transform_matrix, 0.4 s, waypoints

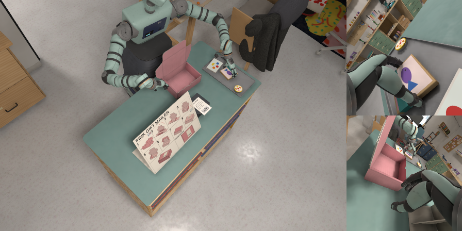R 535 -238 961, -8 9 -99, 29 96 7, 43, tips 13 12 105, 17 67 105, 3 68 105. L 638 296 837, 5 0 -100, -100 3 -5, 81, tips 13 11 103, 18 -92 103, 4 -91 104. Base. Camera 1219 -732 2239, -34 31 -89, 60 80 5
right matrix: -0.954 0.289 -0.079 0.535 0.281 0.955 0.093 -0.238 0.102 0.066 -0.993 0.961; gripper: 0.043; thumb: 0.013 0.012 0.105; index: 0.017 0.067 0.105; middle: 0.003 0.068 0.105
left matrix: -0.027 -0.998 0.051 0.638 -1.000 0.027 0.001 0.296 -0.002 -0.051 -0.999 0.837; gripper: 0.081; thumb: 0.013 0.011 0.103; index: 0.018 -0.092 0.103; middle: 0.004 -0.091 0.104
base: 0.000 0.000 0.000

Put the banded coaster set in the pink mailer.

right matrix: -0.954 0.289 -0.079 0.535 0.281 0.955 0.093 -0.238 0.103 0.066 -0.993 0.961; thumb: 0.013 0.011 0.105; index: 0.017 0.068 0.105
left matrix: -0.027 -0.998 0.051 0.638 -1.000 0.027 0.002 0.297 -0.003 -0.051 -0.999 0.841; gripper: 0.076; thumb: 0.013 -0.009 0.107; index: 0.017 -0.077 0.107; middle: 0.004 -0.083 0.105
